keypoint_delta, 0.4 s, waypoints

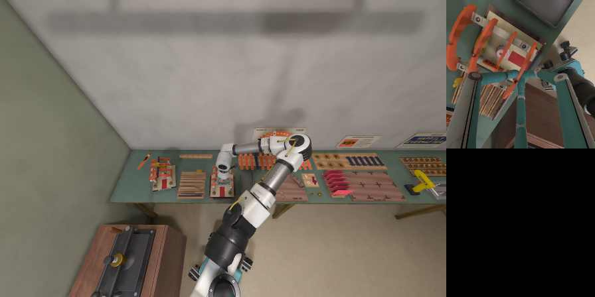R 3 961 420, 0 100 2, 0 2 -100, 0, tips 0 -9 198, 5 3 198, -3 3 199. Base. Head -59 53. Camera 1152, 0 80 60, 100 0 0

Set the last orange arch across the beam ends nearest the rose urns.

R498509499500501516499501483t500517493i481488490m520485489 B500500500 E501500
